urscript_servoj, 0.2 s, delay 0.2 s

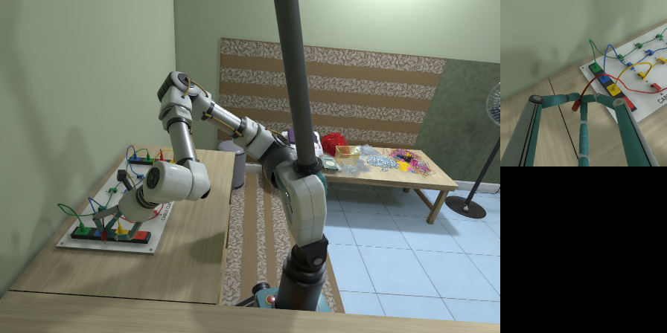R joints 141 8 -106 116 86 -98 -92, 642 32 152, 57 -38 -73, -82 -35 -46, 3, tips 0 -15 198, 2 0 198, -6 4 199. Torso joints 141. Base. Camera 465 718 732, -25 -83 -49, -97 24 8
servoj([2.4649, 0.1417, -1.8449, 2.0213, 1.5053, -1.7066, -1.6129])
rq_move(251)
set_thumb([0.000, -0.015, 0.198])
set_index([0.002, 0.000, 0.198])
set_middle([-0.006, 0.004, 0.199])
set_torso([0.141])
set_base([0.000, 0.000, 0.0000])

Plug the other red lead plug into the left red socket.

servoj([2.6089, -0.0676, -2.0830, 2.0462, 1.7158, -1.8399, -1.8443])
rq_move(247)
set_thumb([0.000, -0.006, 0.195])
set_index([-0.010, -0.006, 0.193])
set_middle([0.008, -0.005, 0.193])
set_torso([0.140])
set_base([0.000, 0.000, -0.0001])
